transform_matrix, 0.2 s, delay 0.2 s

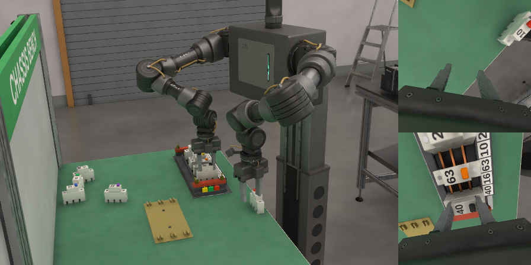R 294 -110 89, 0 0 -100, -96 30 0, 44. L 350 259 142, 0 0 -100, -100 -7 0, 54. Base. Camera 1189 1377 895, -47 -81 -35, -86 52 -4
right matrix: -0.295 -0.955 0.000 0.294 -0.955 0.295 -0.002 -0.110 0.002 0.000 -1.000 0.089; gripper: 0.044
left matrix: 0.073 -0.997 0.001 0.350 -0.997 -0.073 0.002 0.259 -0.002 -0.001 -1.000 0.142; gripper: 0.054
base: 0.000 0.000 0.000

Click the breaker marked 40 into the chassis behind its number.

right matrix: -0.297 -0.955 0.001 0.294 -0.955 0.297 -0.002 -0.110 0.001 -0.002 -1.000 0.075; gripper: 0.033
left matrix: 0.074 -0.997 0.001 0.350 -0.997 -0.074 0.001 0.259 -0.001 -0.001 -1.000 0.142
